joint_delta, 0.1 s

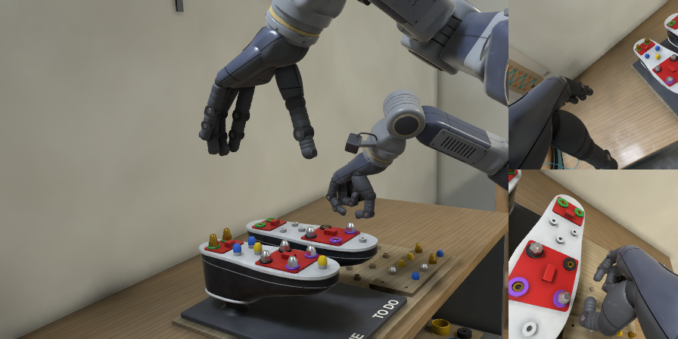R joints 32 43 -65 104 12 -96 51, 515 -136 163, 0 0 -100, 98 -20 0, 15, tips 17 26 106, 17 68 108, 7 44 74, -10 40 66, -21 40 59. L joints -44 102 57 123 -81 -104 -77, 392 265 380, 0 0 -100, -100 0 0, 96, tips 15 12 123, 21 -106 124, 4 -106 125, -13 -107 122, -28 -104 102. Torso joints 676. Base. Camera 2 747 482, 64 -74 -20, -77 -64 -6

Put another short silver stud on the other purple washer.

R708431431534585642255499t500500500i500500500m500500500r500500500l500499501 L500499501499501501500500 B500500500
